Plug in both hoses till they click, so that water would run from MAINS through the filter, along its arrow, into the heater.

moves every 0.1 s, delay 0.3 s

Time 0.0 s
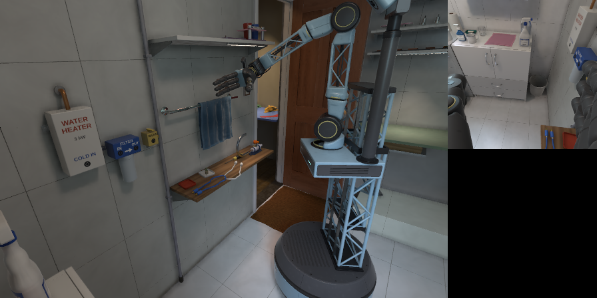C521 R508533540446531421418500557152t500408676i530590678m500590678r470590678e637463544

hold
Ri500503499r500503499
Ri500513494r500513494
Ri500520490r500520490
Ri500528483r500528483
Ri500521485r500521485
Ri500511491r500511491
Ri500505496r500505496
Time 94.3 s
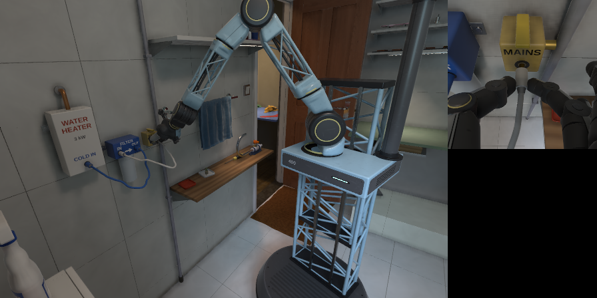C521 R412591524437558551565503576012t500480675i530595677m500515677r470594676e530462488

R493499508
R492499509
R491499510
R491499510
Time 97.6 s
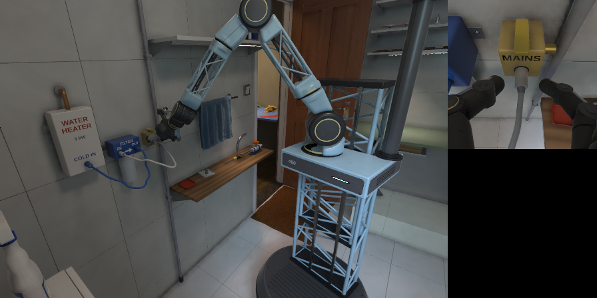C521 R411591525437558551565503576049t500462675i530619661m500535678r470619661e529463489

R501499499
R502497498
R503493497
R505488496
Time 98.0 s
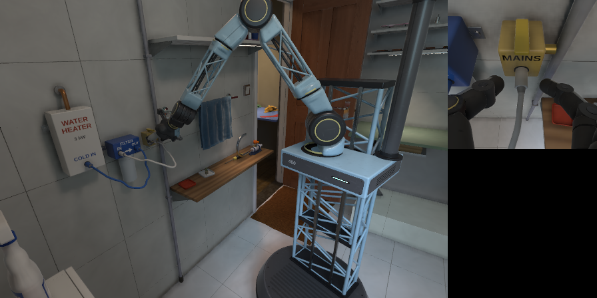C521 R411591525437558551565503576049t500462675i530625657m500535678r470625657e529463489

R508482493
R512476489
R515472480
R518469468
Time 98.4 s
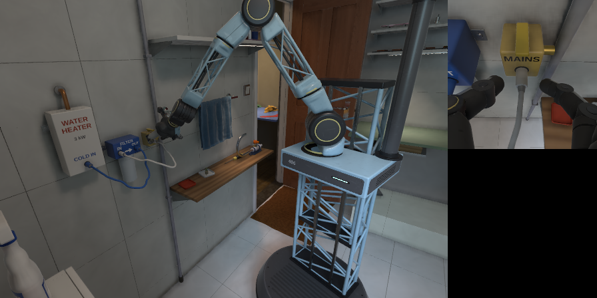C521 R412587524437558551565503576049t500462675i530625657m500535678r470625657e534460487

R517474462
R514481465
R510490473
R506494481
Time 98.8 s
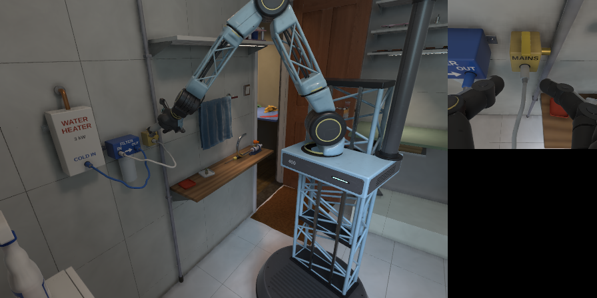C521 R418576515437558551565503576050t500462675i530625657m500535678r470625657e544454482

R503496488
hold
hold
hold
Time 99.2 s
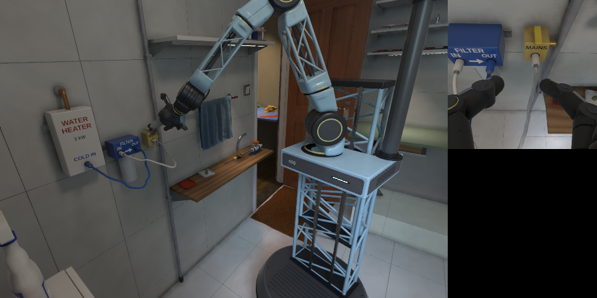C521 R423570503437558551565503576050t500462675i530625657m500535678r470625657e550451478

hold
hold
hold
hold
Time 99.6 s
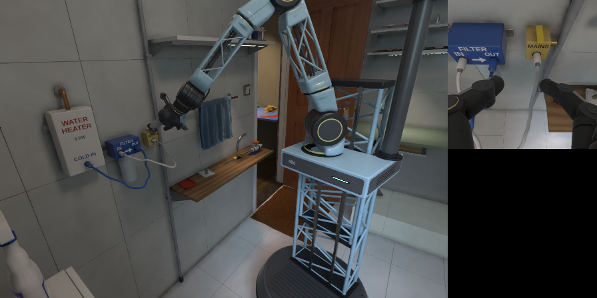C521 R424570502437558551565503576050t500462675i530625657m500535678r470625657e551451477

hold
hold
hold
hold
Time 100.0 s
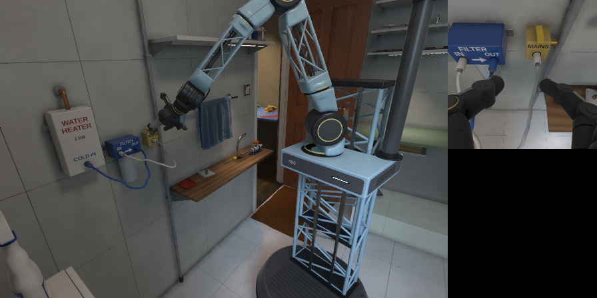C521 R424570502437558551565503576050t500462675i530625657m500535678r470625657e551451477

hold
hold
hold
hold
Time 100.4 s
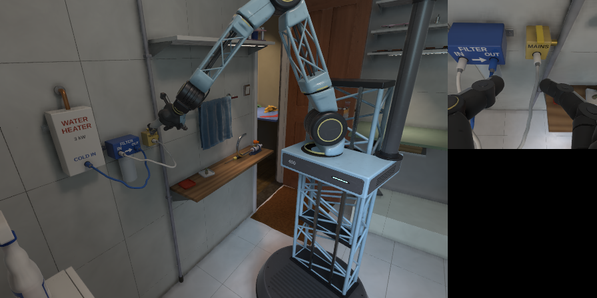C521 R424570502437558551565503576050t500462675i530625657m500535678r470625657e551451477

done
